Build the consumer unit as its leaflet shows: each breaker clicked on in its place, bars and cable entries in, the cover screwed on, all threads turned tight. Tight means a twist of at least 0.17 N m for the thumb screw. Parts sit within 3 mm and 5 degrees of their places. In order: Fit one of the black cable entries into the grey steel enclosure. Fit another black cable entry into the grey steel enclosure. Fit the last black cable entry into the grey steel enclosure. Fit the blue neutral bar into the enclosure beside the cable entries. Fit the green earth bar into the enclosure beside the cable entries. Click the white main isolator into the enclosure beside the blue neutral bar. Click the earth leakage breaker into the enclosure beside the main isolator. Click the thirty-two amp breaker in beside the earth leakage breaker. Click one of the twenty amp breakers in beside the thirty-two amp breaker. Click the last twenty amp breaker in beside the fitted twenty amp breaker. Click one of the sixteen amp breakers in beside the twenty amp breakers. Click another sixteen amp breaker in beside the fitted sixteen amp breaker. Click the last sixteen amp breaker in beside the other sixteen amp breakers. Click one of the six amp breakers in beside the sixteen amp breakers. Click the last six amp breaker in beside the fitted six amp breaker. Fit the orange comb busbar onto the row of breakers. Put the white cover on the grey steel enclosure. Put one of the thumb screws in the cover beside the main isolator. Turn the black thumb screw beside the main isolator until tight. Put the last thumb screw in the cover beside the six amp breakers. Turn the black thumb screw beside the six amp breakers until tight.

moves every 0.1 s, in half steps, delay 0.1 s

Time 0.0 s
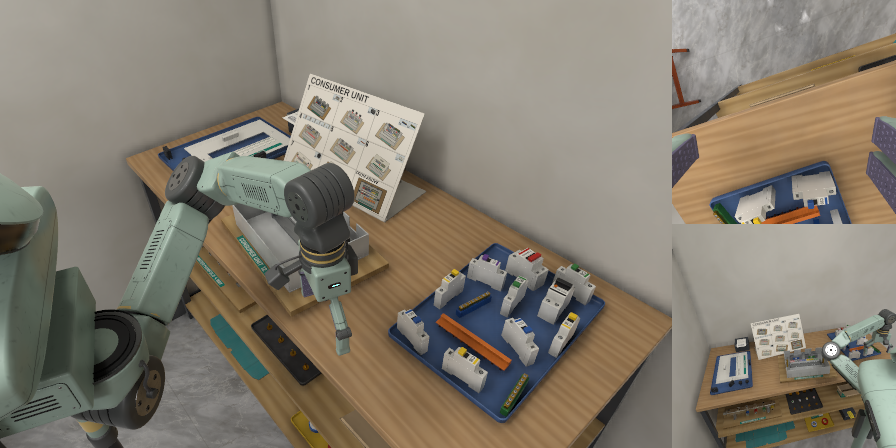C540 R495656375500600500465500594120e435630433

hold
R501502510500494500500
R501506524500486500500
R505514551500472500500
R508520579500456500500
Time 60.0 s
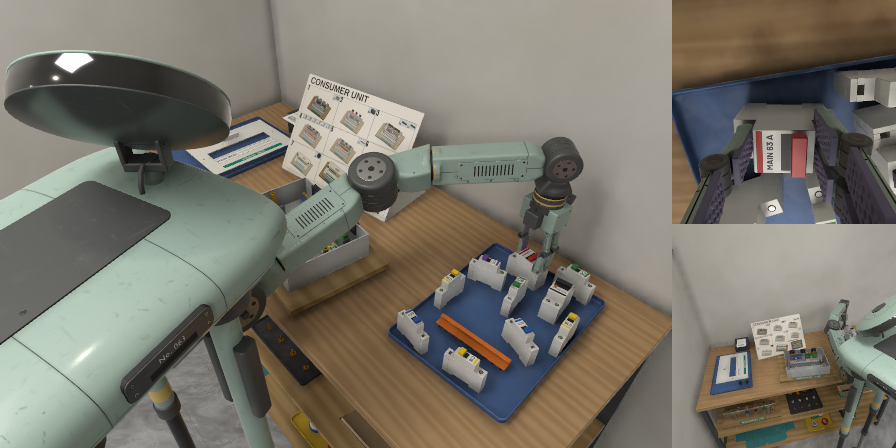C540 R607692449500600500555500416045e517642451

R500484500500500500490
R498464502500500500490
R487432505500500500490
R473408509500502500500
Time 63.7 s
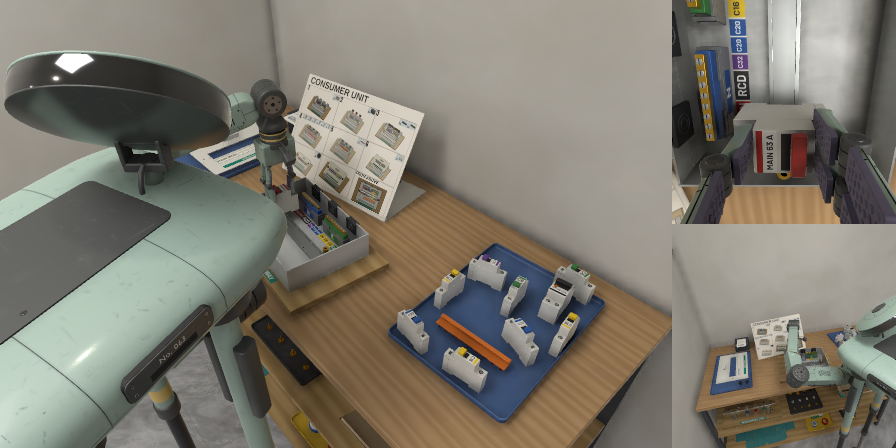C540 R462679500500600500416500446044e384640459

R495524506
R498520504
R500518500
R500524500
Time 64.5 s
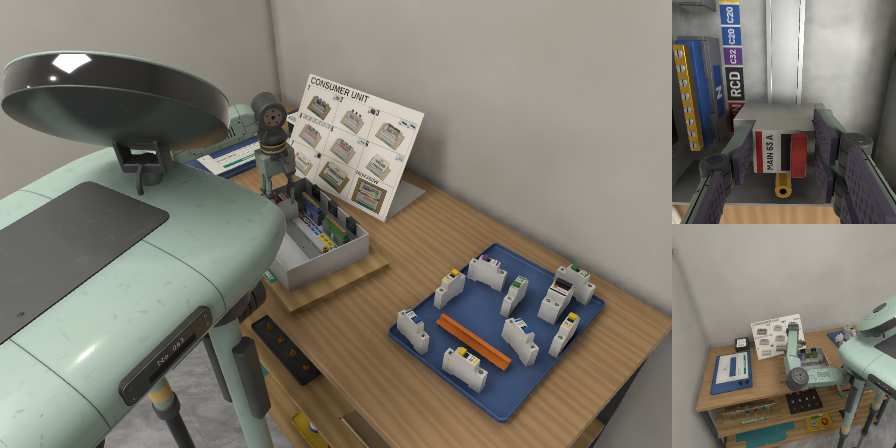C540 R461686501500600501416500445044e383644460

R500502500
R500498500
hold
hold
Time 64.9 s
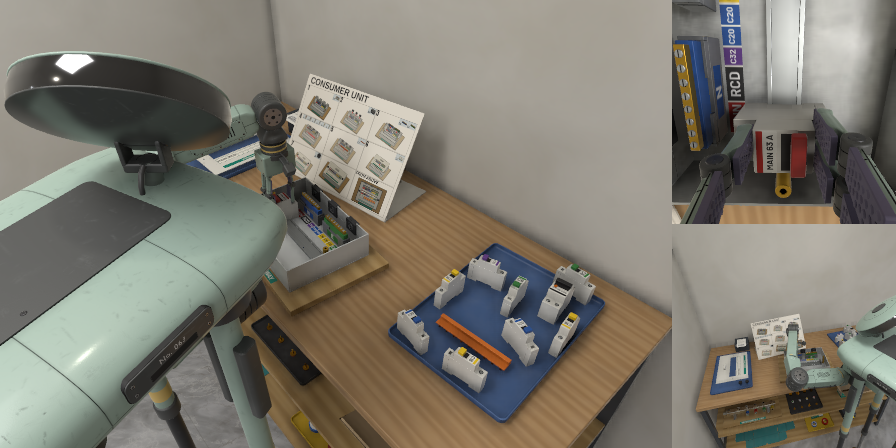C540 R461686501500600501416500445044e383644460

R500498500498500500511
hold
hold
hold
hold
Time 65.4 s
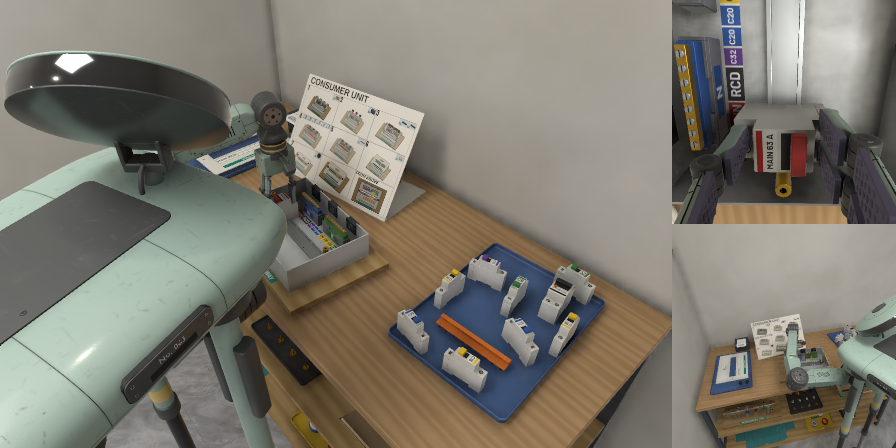C540 R461685501500600500416500445056e383644460

hold
R500492500
R502476500
R517460492500500500513
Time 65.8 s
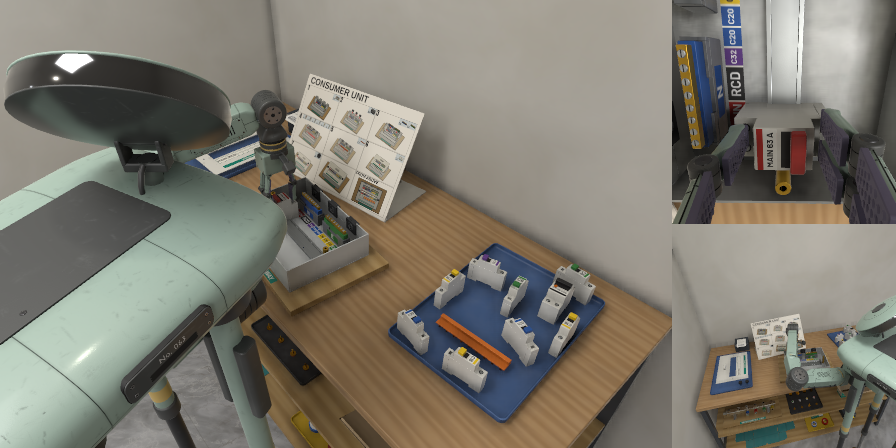C540 R461684501500600500416500445055e383644460

R545446477500498500500
R572456463
R596480452500496500500
R606500447500494500500e567460535
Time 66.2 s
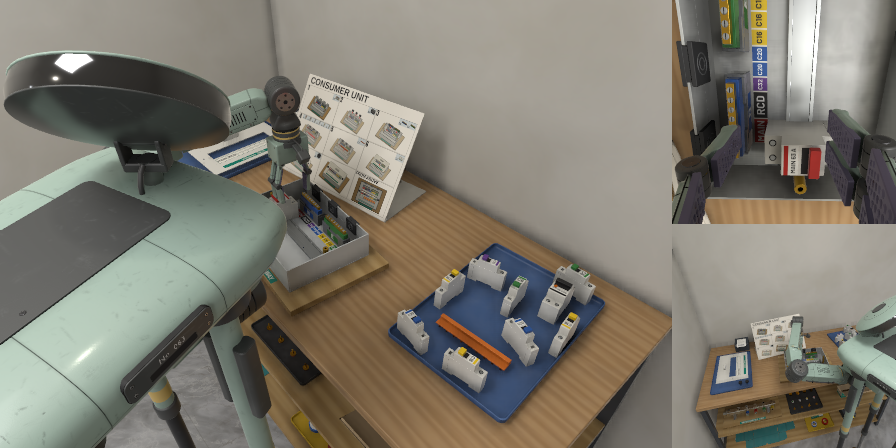C540 R472675495500600500417500444069e389637463

R610504445500494500500
R606504447500494500500e582488547
R608504447500494498500e591504552
R610506447500494498500e596494542
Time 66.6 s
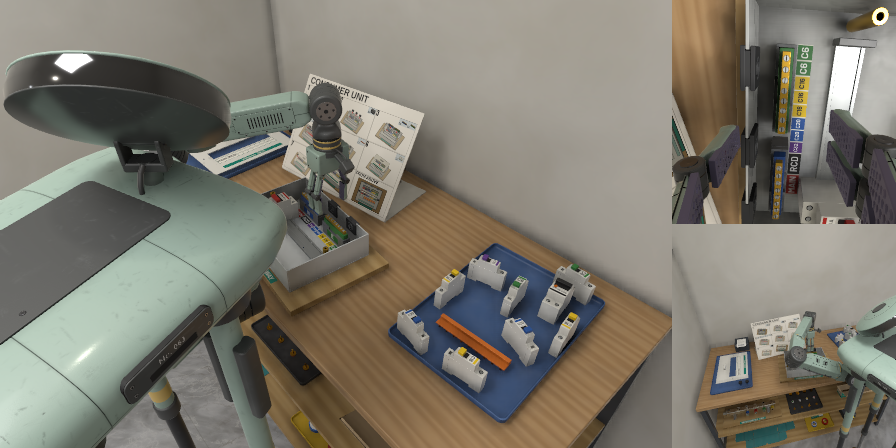C540 R496675483499600500420499440068e406630472

R608504445500496498500e604504543
R606504445500496498500e609508538
R606504447498494498500e610498524
R606504449500494498500e615512520
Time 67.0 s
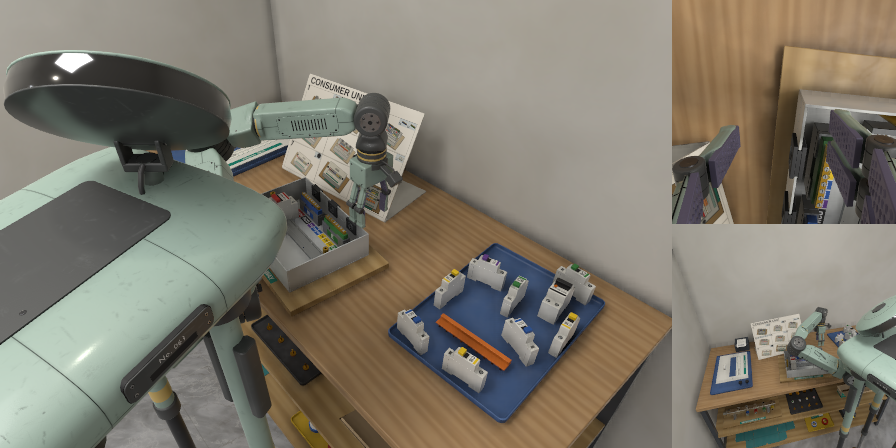C540 R520676471499600500422500437068e429630481

R606504447500496498500e617514512
R608506447500496498500
R608502447500494498500
R608502447500494498500
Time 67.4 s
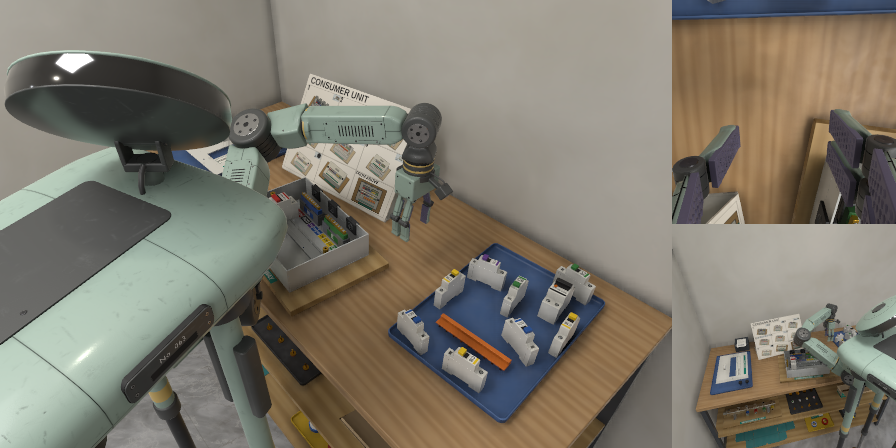C540 R543677459499600500425500434068e454631483

R608504449500494498500
R608504447500494498500
R606504447500496498500
R606504449500496498500
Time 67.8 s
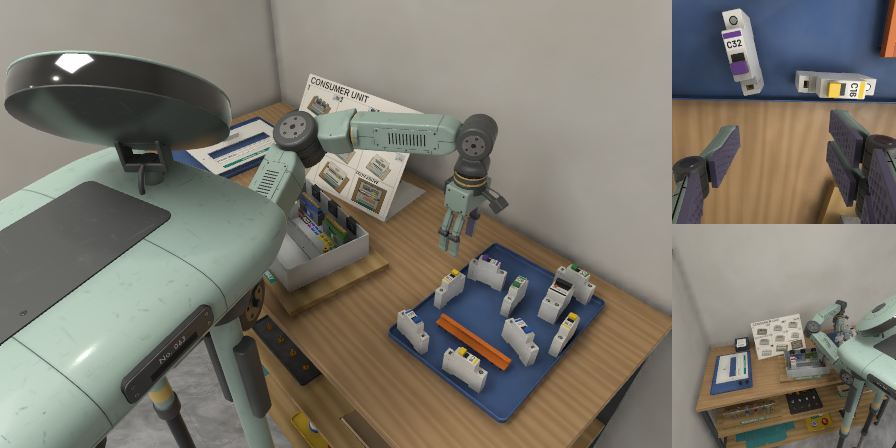C540 R567678447499600500428499431068e480630476

R608504449500494498500
R610504449502494498500
R608504451502496498500
R606502451500496496500
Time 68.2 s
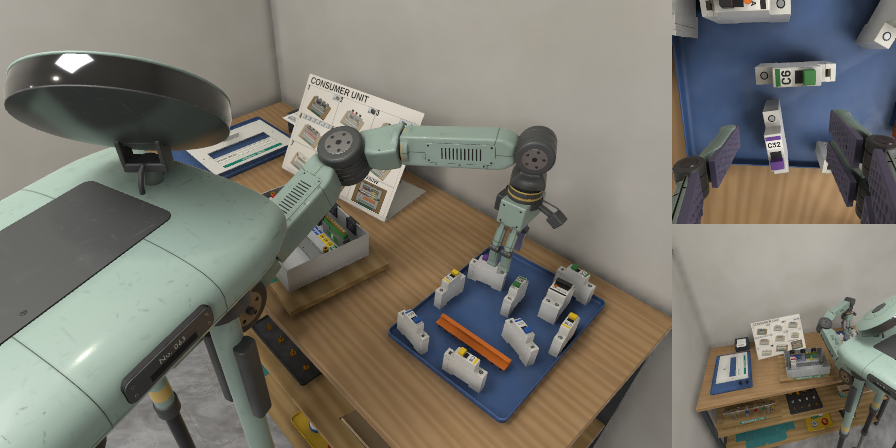C540 R591679435499600500431499428068e503632462

R601502454500494496500
R580506464
R551514477502498498500
R527514493
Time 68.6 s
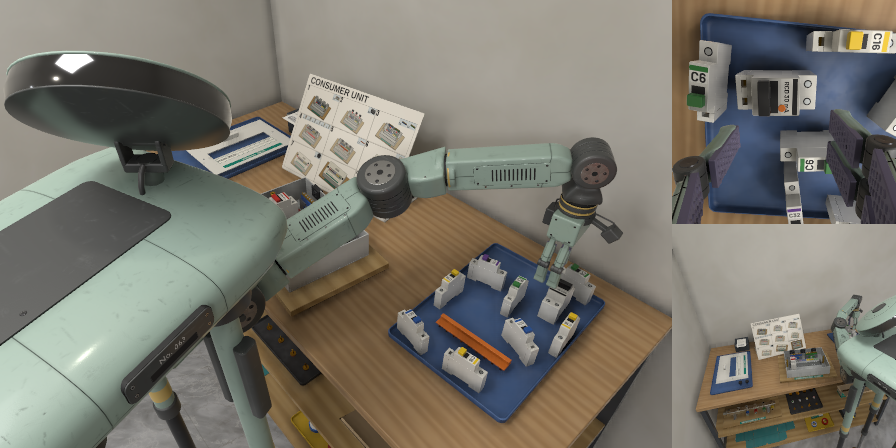C540 R610680425499600500433499426068e522637441

hold
hold
hold
hold
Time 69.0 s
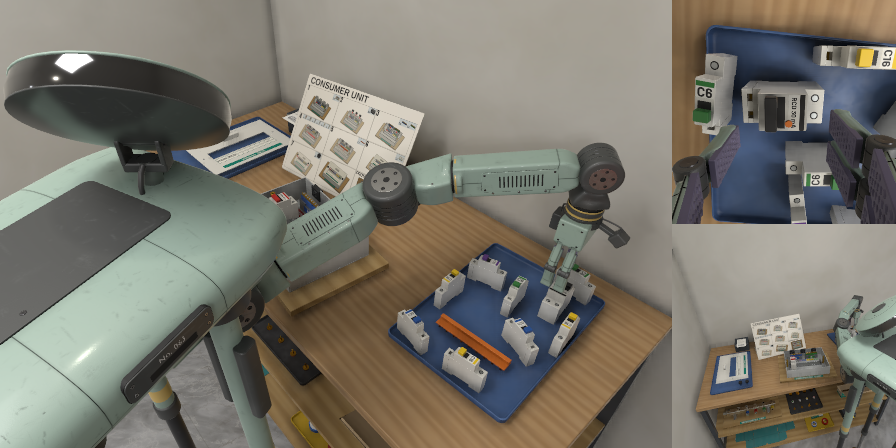C540 R612681425500600500433500426068e524639437

R502512500500500500485
R502524500
R502534500500502500500
R504538500
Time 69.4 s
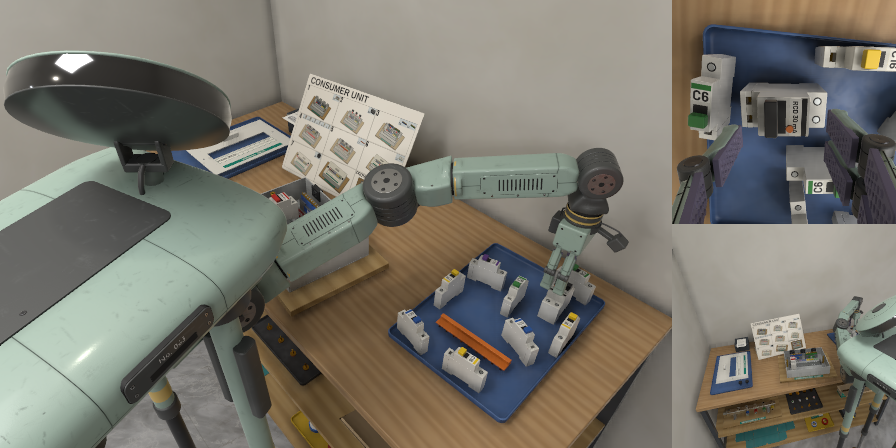C540 R612685425500600500433500426061e524640438

R502534500
R500526500
R500512500
hold
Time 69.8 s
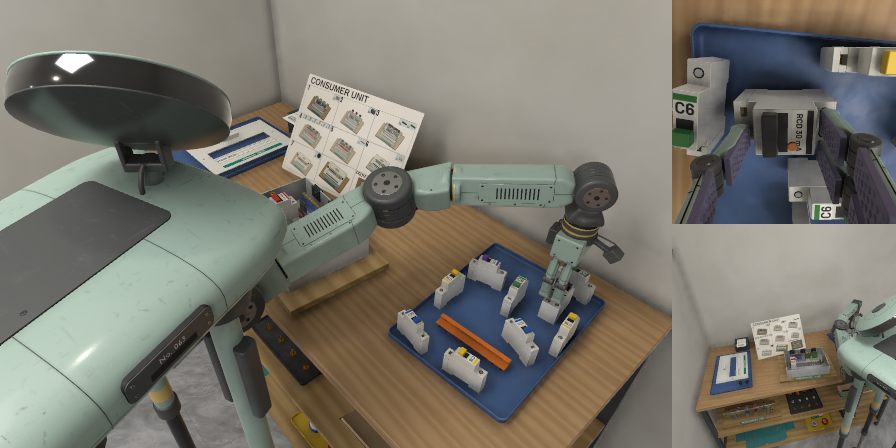C540 R612692425500600500432500426053e524643440

hold
R500500500500500500489
hold
hold
hold
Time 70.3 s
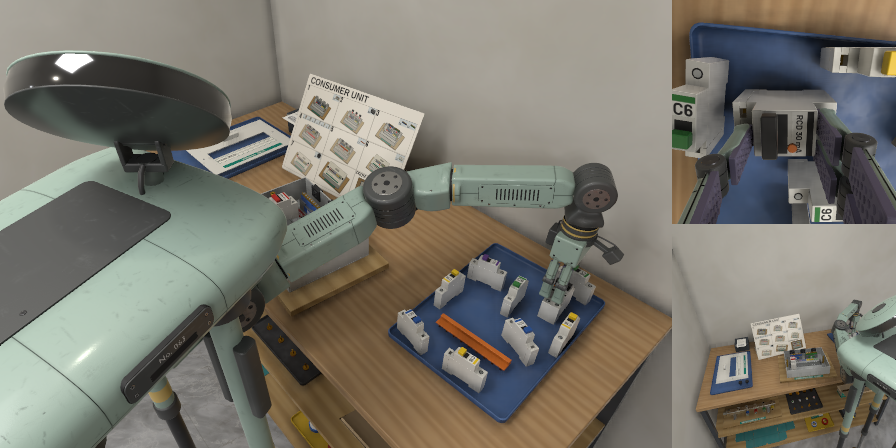C540 R612692425500600500432500426045e524643440

hold
hold
R500500500500500500497
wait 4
R500482500500500500490
R498460502500500500490
R492426503500500500490
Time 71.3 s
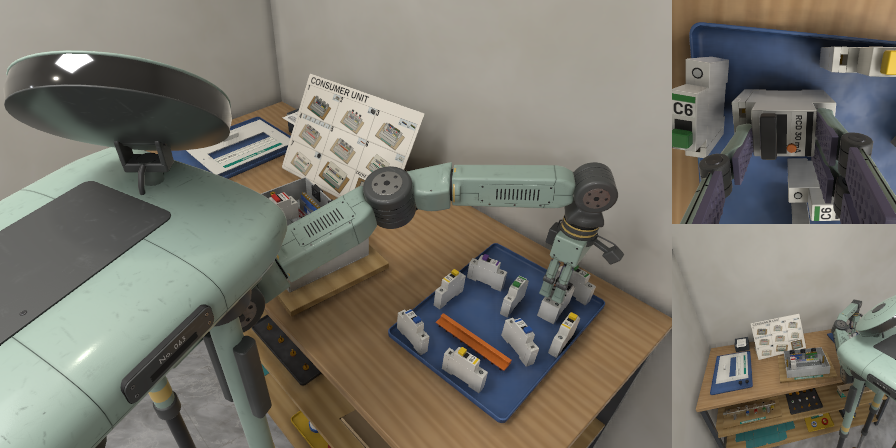C540 R612691425500600500433500426045e524643439

R479402510500496500500
R452404521500476498500
R422424536500452500500
R400456548498438500500
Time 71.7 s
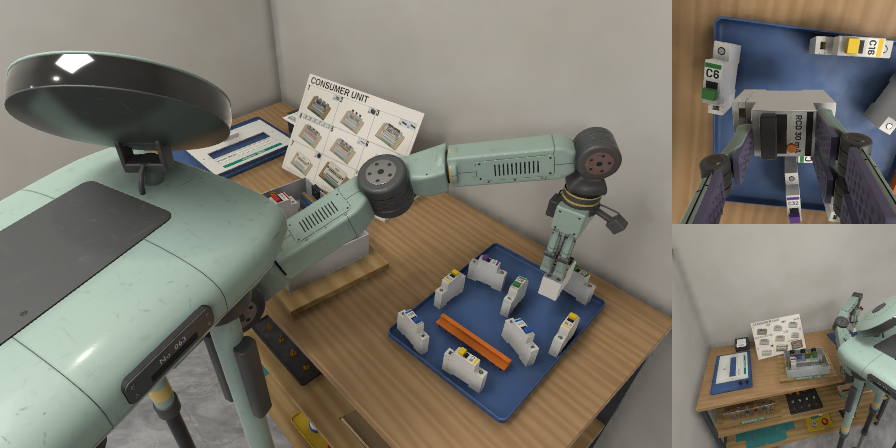C540 R607672427500600501438501421044e520634440

R390484551498434502500e399472602
R382496554498432502500e393484597
R384500552498434502500e399498584
R384500552500434502500e398504574
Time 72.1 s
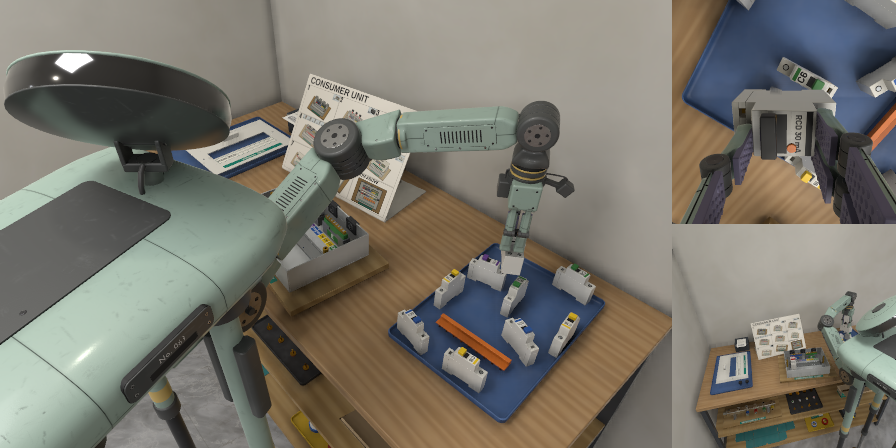C540 R584666438501600500482501402044e499626462

R386498552500434502500e393496559
R384498552498434502500e392506555
R384498552498434502500e388512547
R384500554498434502500
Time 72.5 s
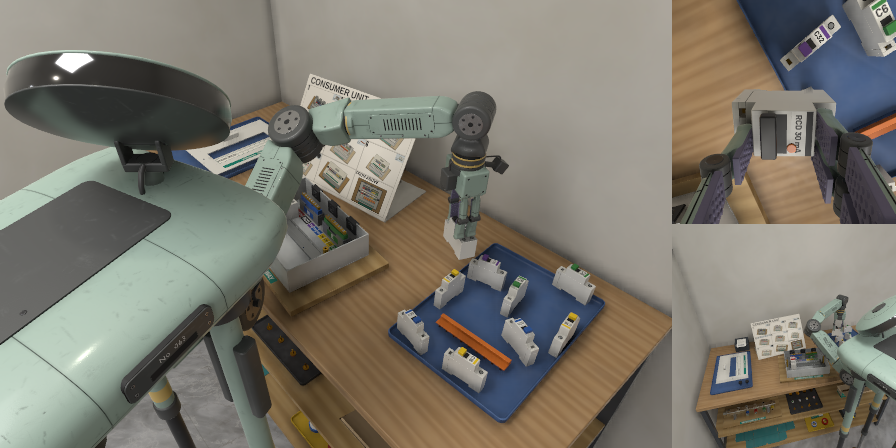C540 R559666449501600501531500405044e475627476

R386500552498434502500
R384498552500434502500
R384498554500434502500
R384498554498434502500
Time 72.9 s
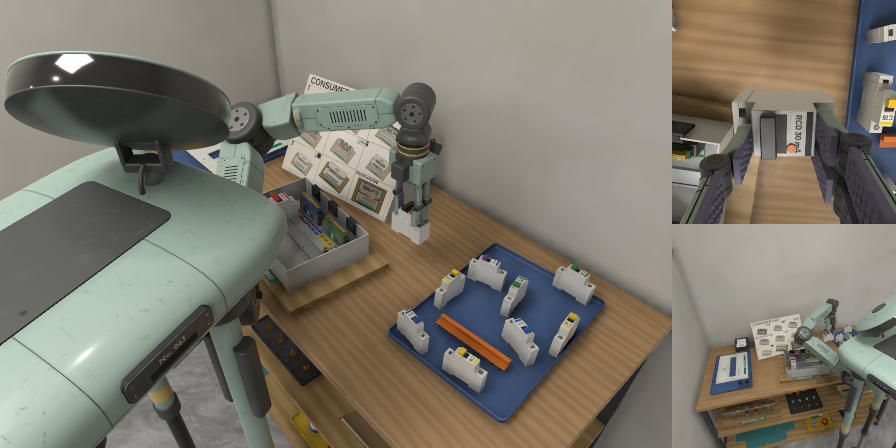C540 R534666461501600501572500431044e448625480

R382498554498432502500
R384498552500432502500e379502469
R386498552500434500500
R384500554500434500500
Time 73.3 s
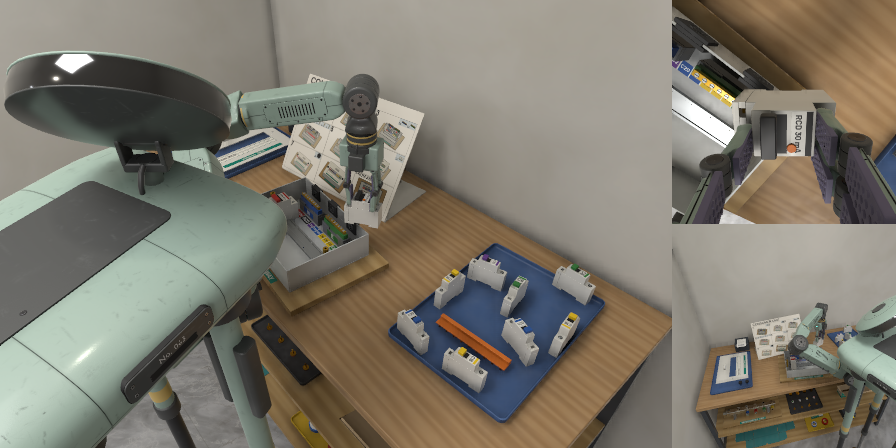C540 R509666472500600500596500474044e421624475

R384498552500434502500
R386498552500434502500
R388504553500436500500e418534459
R401530544500444500500e429552472
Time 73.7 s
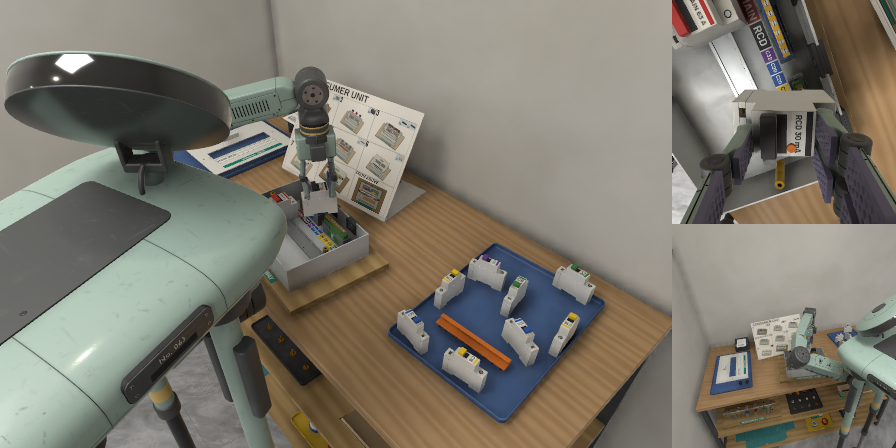C540 R484665484500600500597500523044e398625463

R422556536500454500500e442544474
R456556521500474502500
R483544508
R498524502
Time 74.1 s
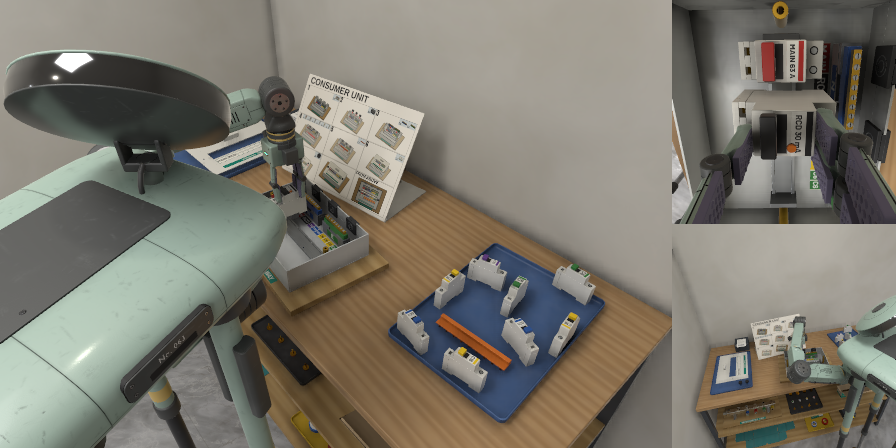C540 R467674492500600500584500554044e386634458

hold
hold
R498512502
R498524504500498500500
